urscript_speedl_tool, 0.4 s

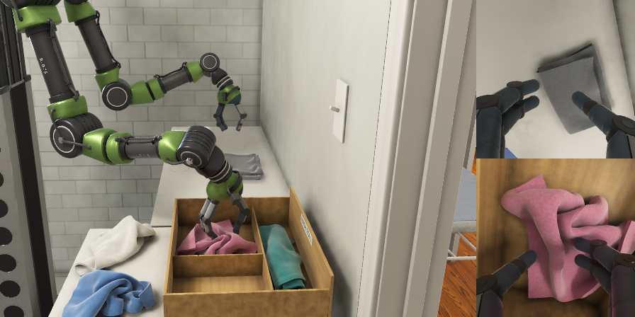R -26 555 1078, -1 100 0, -90 -1 -44, 46, tips 0 -32 146, 12 31 147, -12 31 147. L -20 469 1734, 7 100 -3, 90 -7 -44, 40, tips 0 29 145, 12 -28 147, -12 -28 147. Base. Camera 602, 0 32 95, 100 -1 0

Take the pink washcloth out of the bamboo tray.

speedl(in_tool([0.000, -0.001, 0.020, 0.00, 0.00, 0.00]), a=5) # right
rq_move(163) # right
set_thumb([0.000, 0.000, 0.000]) # right
set_index([0.000, 0.000, 0.000]) # right
set_middle([0.000, 0.000, 0.000]) # right
speedl(in_tool([0.000, 0.000, 0.000, 0.00, 0.00, 0.00]), a=5) # left
rq_move(175) # left
set_thumb([0.000, 0.000, 0.000]) # left
set_index([0.000, 0.000, 0.000]) # left
set_middle([0.000, 0.000, 0.000]) # left
set_base([0.000, 0.000, 0.000])
